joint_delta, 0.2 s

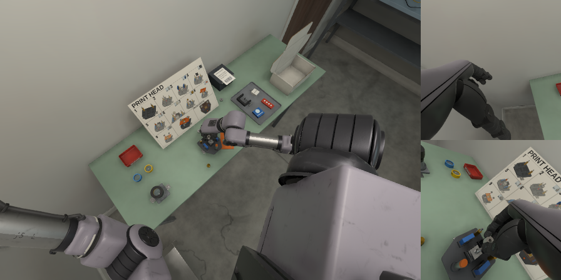R joints -30 26 116 19 -45 7, 328 -361 963, 2 1 -100, 99 11 2, 9, tips 15 33 125, 21 56 126, 5 59 125, -12 43 56, -28 40 51. L joints 49 -22 96 -23 -107 -2, 607 140 1349, 0 0 -100, -100 0 0, 96, tips 15 12 123, 26 -105 124, 5 -106 125, -16 -106 122, -40 -102 103. Torso joints 756. Base. Head -66 68. Camera 183 -52 1764, 15 -34 -93, -92 -40 0

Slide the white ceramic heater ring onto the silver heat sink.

R477509507500520511491t502512497i499494498m500495498r500499501l500500500 L500500500500501500500 B500500500
